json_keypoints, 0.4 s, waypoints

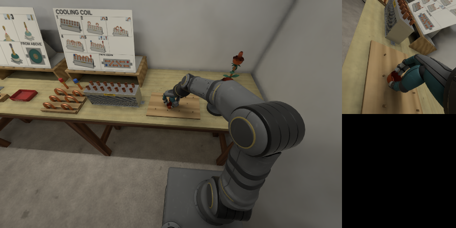R 468 207 41, 0 0 -100, 63 78 0, 27, tips 13 20 104, 20 59 106, 5 59 105. Camera 14 165 547, 61 5 -79, 8 -100 0
{"arm": {"points": [468.6, 207.5, 161.3, 453.6, 189.0, 41.4, 482.8, 225.4, 41.2], "thumb": [13.0, 19.6, 104.3], "index": [19.6, 58.8, 105.5], "middle": [5.4, 58.7, 105.2]}}

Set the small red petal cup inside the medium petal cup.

{"arm": {"points": [469.4, 207.2, 173.0, 459.2, 194.6, 53.1, 479.0, 219.3, 53.0], "thumb": [13.2, 25.7, 103.1], "index": [19.1, 55.4, 105.1], "middle": [5.4, 53.8, 104.0]}}
